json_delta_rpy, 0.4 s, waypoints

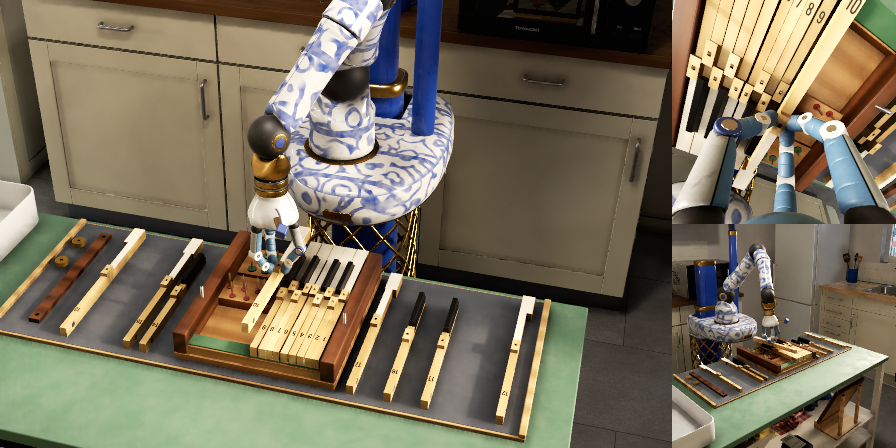R 489 -4 114, 9 5 -99, -2 -100 -5, 6, tips 0 -16 146, 6 7 144, -5 7 143. Base. Camera 1909 507 1197, -80 -23 -55, -27 96 1

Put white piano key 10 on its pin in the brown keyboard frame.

{"arm": {"position": {"x": -0.5, "y": -0.1, "z": -5.6}, "rotation": {"roll": -0.4, "pitch": -0.6, "yaw": 0.0}, "grip": 0.08, "thumb": {"thumb_x": 0.0, "thumb_y": 24.0, "thumb_z": -14.1}, "index": {"index_x": -19.9, "index_y": -15.0, "index_z": -16.9}, "middle": {"middle_x": 19.7, "middle_y": -16.1, "middle_z": -16.9}}}
